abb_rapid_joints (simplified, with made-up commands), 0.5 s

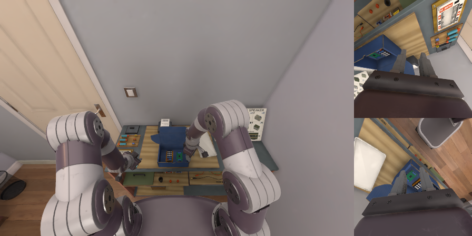R joints -19 22 22 111 0 26 -34, 379 -80 192, -2 -1 -100, -81 59 1, 36. L joints 19 2 48 128 -22 -32 -33, 367 248 186, 55 -2 -83, 50 81 31, 36. Torso joints 805. Base. Camera 23 1 865, 72 0 -70, 0 -100 0
T_ROB_R: MoveAbsJ [-19.0,21.9,21.9,111.2,-0.5,26.0,-34.4], v10, fine, tool0;
T_ROB_R: g_MoveTo 35.5;
T_ROB_L: MoveAbsJ [19.0,2.5,47.9,127.8,-22.3,-31.9,-32.8], v10, fine, tool0;
T_ROB_L: g_MoveTo 36.1;
Set_torso [805.4];
Set_base [0.0,0.0,0.0];

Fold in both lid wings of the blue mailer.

T_ROB_R: MoveAbsJ [-11.3,28.4,16.6,98.6,1.3,33.4,-63.4], v200, fine, tool0;
T_ROB_L: MoveAbsJ [25.3,24.7,20.0,122.8,-79.2,-29.2,3.9], v300, fine, tool0;
